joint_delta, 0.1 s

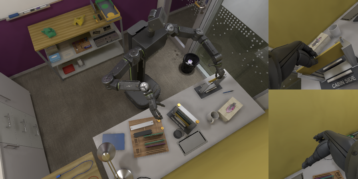R joints 90 85 -72 119 38 -60 118, 562 -402 1296, 80 28 -53, 47 -84 26, 81, tips 13 -10 103, 18 89 104, 3 90 105, -11 90 102, -24 88 86. L joints 61 54 -66 76 68 -41 9, 651 339 982, 13 -3 -99, -97 21 -13, 1, tips 12 -31 104, 21 -44 106, 5 -46 105, -8 -36 47, -17 -33 44. Torso joints 801. Base. Camera 677 -738 2291, -33 28 -90, 68 73 -2

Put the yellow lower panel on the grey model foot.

L460470483444498567479499t503486495i498507498m500506497r500500500l500499500 B500500500
